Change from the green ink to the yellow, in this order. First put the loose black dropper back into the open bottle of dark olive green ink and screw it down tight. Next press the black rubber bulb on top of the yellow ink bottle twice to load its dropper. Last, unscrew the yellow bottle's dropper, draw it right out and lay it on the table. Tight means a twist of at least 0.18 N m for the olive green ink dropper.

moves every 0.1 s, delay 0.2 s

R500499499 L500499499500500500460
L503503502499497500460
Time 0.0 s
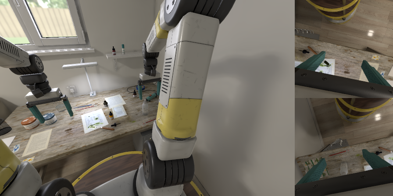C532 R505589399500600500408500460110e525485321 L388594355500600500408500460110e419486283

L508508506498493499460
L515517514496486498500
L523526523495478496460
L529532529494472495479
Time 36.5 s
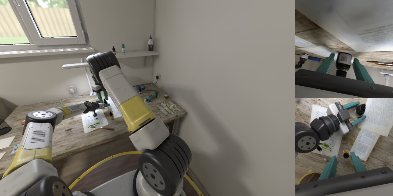C532 R416620432500600500549500587041e460529358 L398659477519550584402500522057e383588339

hold
R502497499 L500495494
R503494498 L499491489
R504489497 L497485481
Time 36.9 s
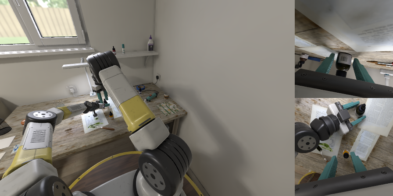C532 R416620432500600500549500587041e460529358 L398659477519550584402500522057e383588339

R505487497 L497481473
R506490496 L499477467500502500500
R507495495 L505475464500504500500
R509503494 L512475462500506500500
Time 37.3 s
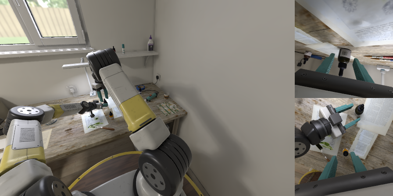C532 R418616432500600500549500587041e461527357 L397653467519550585402500522057e376578333

R510510495 L519476461500508500500
R510514495 L522479460500510500500
R510515495 L524483458500511500500
R508516495 L525489456500511500500
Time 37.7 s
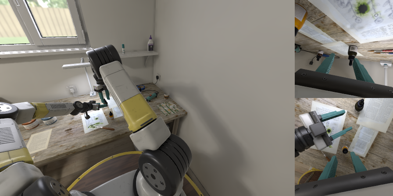C532 R419620429500600500549500587041e461526355 L400644450527550582405500531057e365567321

R506517496 L526495455500511500500
R505518497 L526499456500511500500
R504518498 L524503459500510499500
R503517498 L519511468500508499500
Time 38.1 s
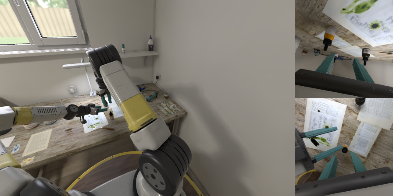C532 R422627427500600500549500587041e461525355 L409641433538550578410500544057e358562308

R503515498 L513518478500506500500
R503511498 L508519489
R502506498 L504515496500502500500
R502502499 L502508499
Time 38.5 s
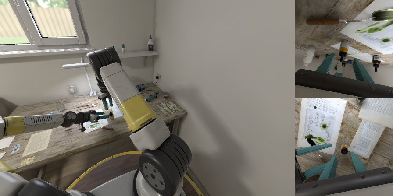C532 R423635427500600500549500587041e460528356 L417646419547550573416500554057e353567300

hold
hold
hold
hold
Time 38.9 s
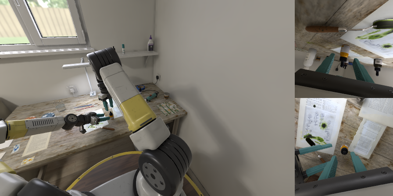C532 R424637426500600500549500587041e460528356 L418650418548550572417500555057e352572299

hold
R501499500 L501500500
hold
L502499500
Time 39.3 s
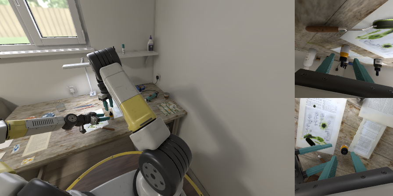C532 R424636426500600500549500587041e460528356 L418650418548550572417500555057e352572299

hold
hold
hold
hold
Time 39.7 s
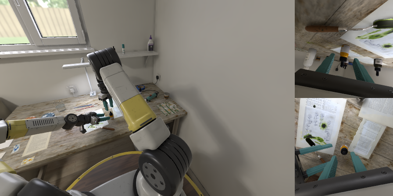C532 R423636427500600500549500587041e460528356 L418650418548550572417500555057e352572300

hold
hold
R501504500500500500485 L502502502500500500492
R501509500 L504506506
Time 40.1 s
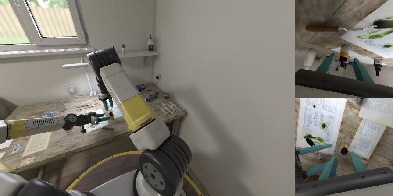C532 R423636427500600500549500587041e460528356 L418650418548550572417500555057e352572300

R501514500500501500500 L508510510
R501517500 L510513513
R501518499500501500500 L510515515
R501515499 L510515514
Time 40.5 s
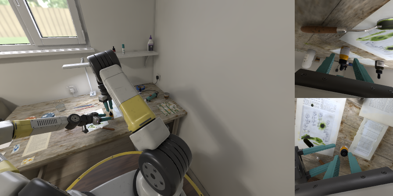C532 R423640427500600500550500587026e459530357 L419653421548550572417500555055e353575303

R502510499 L509512512
R502506499 L507509509
R501502500 L506506506
L503503504
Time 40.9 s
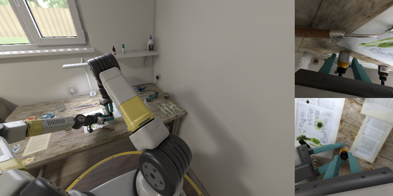C532 R423647427501600500550500586026e458534359 L424660427548550572417500555049e357580310

L502501502
R501499499
hold
L501499499
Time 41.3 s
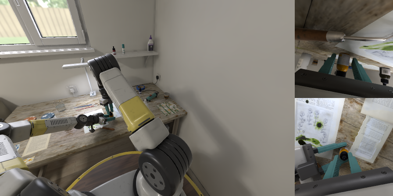C532 R423648427500600500550500586026e458534359 L425661429548550572417500555049e358582312

hold
L501499499500500500460
L501499499500500500460
L501499499500500500460
